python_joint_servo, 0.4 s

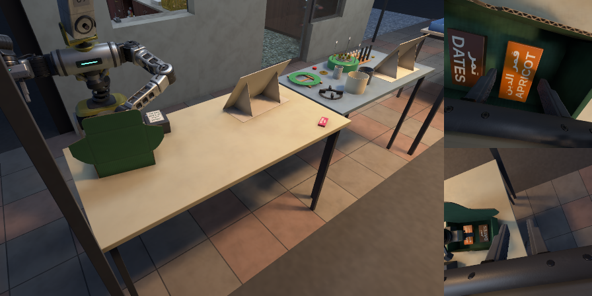R joints 107 65 -68 119 -91 101 53, 425 -269 394, 52 0 -85, 0 -100 0, 30. L joints 83 21 -102 86 -96 74 -119, 461 66 51, 0 -1 -100, 9 100 -1, 69. Torso joints 467. Base. Camera 1569 -20 881, -70 36 -62, 46 89 -1
right.servo_j([1.863, 1.131, -1.180, 2.077, -1.588, 1.758, 0.924])
right.gripper.move(0.030)
left.servo_j([1.441, 0.374, -1.788, 1.504, -1.675, 1.294, -2.073])
left.gripper.move(0.069)
torso.move(0.467)
base.move(0.000, 0.000, 0.000)

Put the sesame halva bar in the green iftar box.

right.servo_j([1.861, 1.131, -1.181, 2.078, -1.590, 1.756, 0.925])
left.servo_j([1.584, 0.458, -1.742, 1.672, -1.614, 1.388, -1.746])
